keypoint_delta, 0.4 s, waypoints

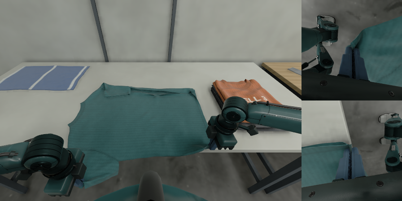R 246 487 270, -1 100 -1, 1 -1 -100, 3. L -234 486 143, -1 100 1, 0 -1 100, 2. Base. Head 0 42. Camera 1335, 0 67 74, 100 0 0

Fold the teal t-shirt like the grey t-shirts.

R500499504500500489500499498 L500491505500500491500499500 B500500500 E500499
